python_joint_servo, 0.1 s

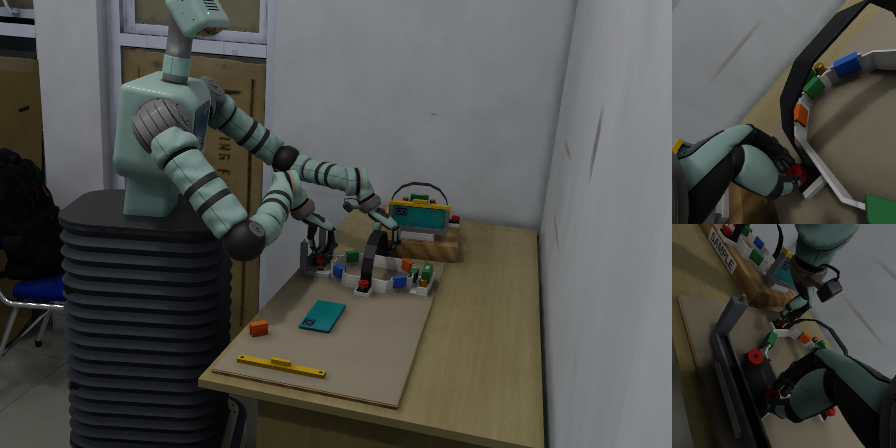R joints 45 29 -58 117 49 -111 102, 422 -32 70, 0 -1 -100, 99 16 0, 13, tips 12 27 105, 18 51 106, 3 53 107. L joints 54 25 -47 78 49 -75 60, 596 67 54, 0 0 -100, -96 26 0, 11, tips 12 -27 104, 18 -50 105, 4 -51 104. Torso joints 238. Base. Camera 430 -1714 685, 2 95 -30, 100 0 6
right.servo_j([0.781, 0.505, -1.019, 2.043, 0.856, -1.931, 1.788])
right.gripper.move(0.013)
right.move_thumb(0.012, 0.027, 0.105)
right.move_index(0.018, 0.051, 0.106)
right.move_middle(0.003, 0.053, 0.107)
left.servo_j([0.949, 0.444, -0.817, 1.366, 0.858, -1.308, 1.039])
left.gripper.move(0.011)
left.move_thumb(0.012, -0.027, 0.104)
left.move_index(0.018, -0.050, 0.105)
left.move_middle(0.004, -0.051, 0.104)
torso.move(0.238)
base.move(0.000, 0.000, 0.000)

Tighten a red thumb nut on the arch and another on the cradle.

right.servo_j([0.861, 0.676, -1.071, 2.056, 0.902, -1.468, 1.277])
right.gripper.move(0.012)
right.move_index(0.018, 0.052, 0.106)
right.move_middle(0.003, 0.052, 0.106)
left.servo_j([0.986, 0.514, -0.858, 1.304, 1.125, -1.102, 0.521])
left.move_thumb(0.012, -0.027, 0.105)
left.move_index(0.018, -0.051, 0.105)
left.move_middle(0.003, -0.052, 0.106)
